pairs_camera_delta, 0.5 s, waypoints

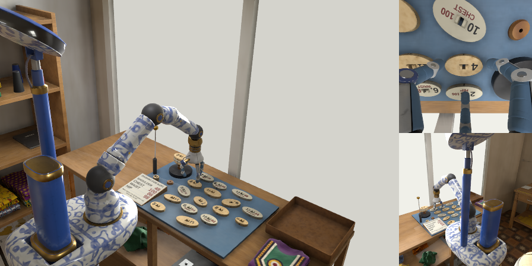R -28 220 1958, -4 90 44, -35 -42 84, 81, tips 0 -48 147, 42 24 146, -42 24 147. Base. Camera 1960, 4 -90 -43

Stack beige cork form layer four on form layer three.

position x=+2 y=+17 z=+4 grip=-1 thumb thumb_x=+0 thumb_y=+1 thumb_z=+0 index index_x=-1 index_y=+0 index_z=+0 middle middle_x=+1 middle_y=+0 middle_z=+0 | base forward=+0 left=+0 turn_left=+0.0
